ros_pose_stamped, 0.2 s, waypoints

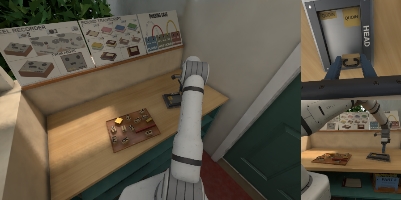R 646 -363 70, 1 0 -100, 99 -17 0, 41. Base. Camera 2 123 695, 69 -24 -68, -33 -94 0
pose: {position: {x: 0.6456, y: -0.3625, z: 0.0698}, orientation: {x: 0.764, y: 0.646, z: 0.002, w: 0.001}}
gripper: {position: 0.0407}
base: {forward: 0.0000, left: 0.0000, turn_left: 0.000}

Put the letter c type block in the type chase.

pose: {position: {x: 0.6461, y: -0.3648, z: 0.0685}, orientation: {x: 0.759, y: 0.651, z: 0.003, w: -0.001}}
gripper: {position: 0.0344}
base: {forward: 0.0001, left: 0.0000, turn_left: 0.000}
